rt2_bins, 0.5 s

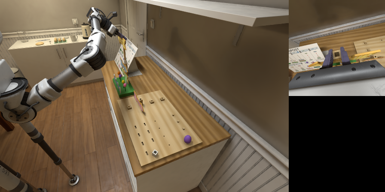R 795 392 1225, 77 0 -64, 0 -100 0, 23. Base. Camera 561 -578 1498, 29 73 -62, 93 -37 1

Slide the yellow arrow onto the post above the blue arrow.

0 128 128 73 128 128 128 255 128 128 128
